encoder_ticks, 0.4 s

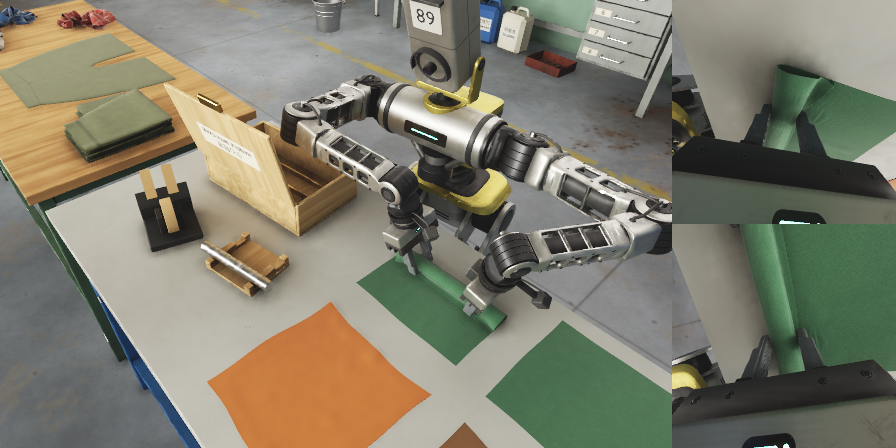R joints 100 -4 -94 87 -70 71 6, 330 160 20, -15 27 -95, 98 -11 -19, 37. L joints 108 75 -103 110 -66 94 -60, 348 308 20, -21 -24 -95, 98 -12 -19, 36. Torso joints 228. Base. Camera 1009 524 780, -56 -51 -66, -67 74 0
3189,2007,982,3034,1253,2854,2113,37,3272,2900,872,3298,1297,3117,1368,36,228,0,0,2048

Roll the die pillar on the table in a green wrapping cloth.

3189,2007,981,3033,1253,2855,2112,42,3270,2899,871,3297,1295,3115,1368,42,227,0,0,2048
